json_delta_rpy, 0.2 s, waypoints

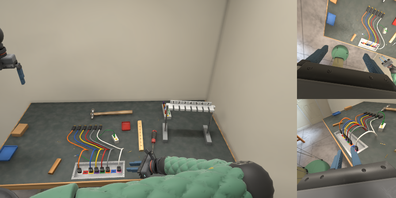R 565 -540 110, 43 79 -43, 88 -48 1, 26. L 758 -30 525, 0 0 -100, 0 -100 0, 110. Camera -152 -491 1003, 82 -15 -56, -16 -99 3

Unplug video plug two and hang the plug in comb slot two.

{"right": {"position": {"x": 37.0, "y": -2.3, "z": -28.4}, "rotation": {"roll": -3.3, "pitch": 1.4, "yaw": 9.0}}, "left": {"position": {"x": 0.1, "y": 0.0, "z": 0.4}, "rotation": {"roll": -0.1, "pitch": -0.1, "yaw": 0.0}}}
